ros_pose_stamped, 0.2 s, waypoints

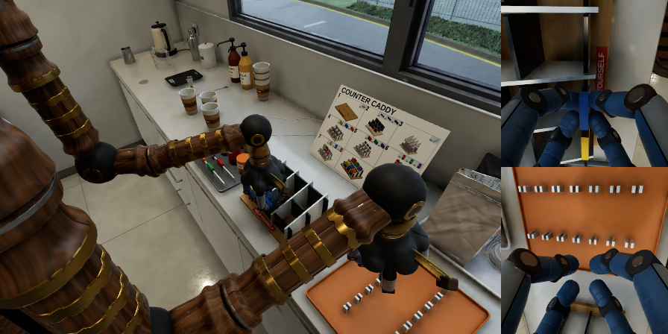R 549 -331 1056, 25 2 -97, -68 71 -16, 25, tips 0 -23 179, 22 0 178, 0 22 178, -23 0 178. L 507 50 952, 8 2 -100, -71 -70 -7, 18, tips 0 19 178, 19 -1 179, 1 -18 179, -19 0 178. Base. Camera 174 -486 1641, 36 67 -65, 84 -54 -9
right_pose: {position: {x: 0.5491, y: -0.3312, z: 1.0559}, orientation: {x: -0.377, y: 0.917, z: -0.039, w: 0.122}}
right_gripper: {position: 0.0250}
right_thumb: {thumb_x: 0.0000, thumb_y: -0.0229, thumb_z: 0.1787}
right_index: {index_x: 0.0221, index_y: -0.0005, index_z: 0.1784}
right_middle: {middle_x: 0.0001, middle_y: 0.0218, middle_z: 0.1785}
right_ring: {ring_x: -0.0226, ring_y: 0.0002, ring_z: 0.1783}
left_pose: {position: {x: 0.5069, y: 0.0505, z: 0.9520}, orientation: {x: -0.923, y: 0.384, z: -0.031, w: 0.025}}
left_gripper: {position: 0.0177}
left_thumb: {thumb_x: 0.0000, thumb_y: 0.0191, thumb_z: 0.1784}
left_index: {index_x: 0.0186, index_y: -0.0008, index_z: 0.1787}
left_middle: {middle_x: 0.0007, middle_y: -0.0182, middle_z: 0.1785}
left_ring: {ring_x: -0.0191, ring_y: 0.0004, ring_z: 0.1784}
base: {forward: 0.0000, left: 0.0000, turn_left: 0.000}

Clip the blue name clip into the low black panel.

right_pose: {position: {x: 0.5492, y: -0.3313, z: 1.0558}, orientation: {x: -0.377, y: 0.917, z: -0.038, w: 0.122}}
right_gripper: {position: 0.0249}
right_thumb: {thumb_x: 0.0000, thumb_y: -0.0230, thumb_z: 0.1784}
right_index: {index_x: 0.0222, index_y: -0.0004, index_z: 0.1784}
right_middle: {middle_x: 0.0001, middle_y: 0.0223, middle_z: 0.1784}
right_ring: {ring_x: -0.0225, ring_y: 0.0002, ring_z: 0.1783}
left_pose: {position: {x: 0.5067, y: 0.0509, z: 0.9434}, orientation: {x: -0.923, y: 0.384, z: -0.032, w: 0.025}}
left_gripper: {position: 0.0150}
left_thumb: {thumb_x: 0.0000, thumb_y: 0.0177, thumb_z: 0.1779}
left_index: {index_x: 0.0171, index_y: 0.0014, index_z: 0.1777}
left_middle: {middle_x: -0.0012, middle_y: -0.0172, middle_z: 0.1785}
left_ring: {ring_x: -0.0179, ring_y: -0.0015, ring_z: 0.1775}
base: {forward: 0.0001, left: 0.0001, turn_left: 0.000}
